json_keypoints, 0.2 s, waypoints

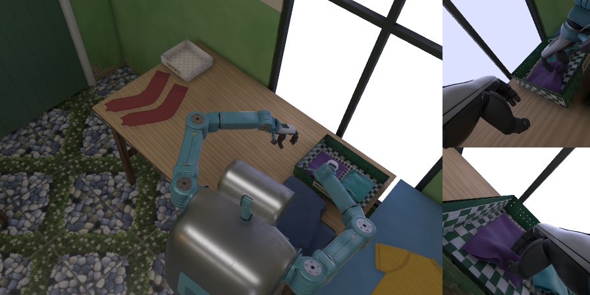R 671 -88 21, 10 0 -99, 99 -6 10, 22, tips 16 31 122, 21 65 124, 4 70 124. L 651 122 107, 1 -16 -99, -88 46 -9, 40, tips 15 -19 124, 21 -74 125, 4 -75 125. Base. Camera -381 -228 1538, 48 33 -82, 60 -80 3
{"right": {"points": [658.7, -87.8, 140.2, 650.3, -87.0, 18.7, 691.8, -89.5, 23.0], "thumb": [15.7, 31.0, 122.3], "index": [20.8, 65.4, 123.9], "middle": [4.1, 70.1, 124.2]}, "left": {"points": [649.8, 141.5, 225.9, 624.5, 135.8, 104.9, 677.5, 108.3, 110.0], "thumb": [15.3, -19.5, 124.3], "index": [20.9, -74.3, 125.4], "middle": [4.3, -74.6, 125.3]}, "base": [0.0, 0.0, 0.000]}

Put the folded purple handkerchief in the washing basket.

{"right": {"points": [661.6, -87.9, 139.7, 663.4, -87.8, 19.2, 685.3, -89.1, 21.6], "thumb": [16.7, 42.8, 118.6], "index": [20.4, 56.0, 121.5], "middle": [4.1, 63.5, 122.9]}, "left": {"points": [649.8, 141.5, 226.0, 624.6, 135.8, 105.1, 677.5, 108.3, 110.2], "thumb": [15.1, -20.0, 124.3], "index": [20.9, -73.5, 125.3], "middle": [4.4, -74.7, 125.2]}}
